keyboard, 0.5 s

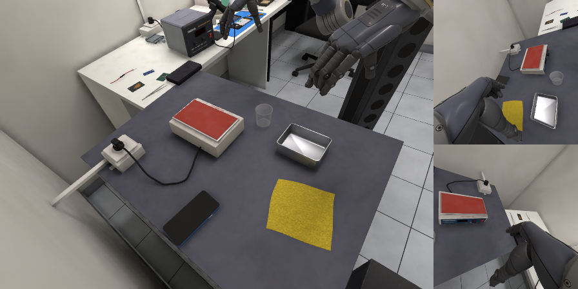R 43 334 761, 0 100 0, -99 0 -10, 96, tips 15 -12 123, 21 106 124, 4 106 125, -13 107 122, -28 104 102. L 208 281 382, 0 100 0, 99 0 10, 92, tips 15 12 123, 19 -106 124, 4 -83 122, -13 -90 122, -28 -97 105. Camera 570, -10 76 64, 99 13 0

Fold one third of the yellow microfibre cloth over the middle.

L> x20 index -1 0 0 middle 2 19 -35 ring 3 26 -45 little 5 42 -48
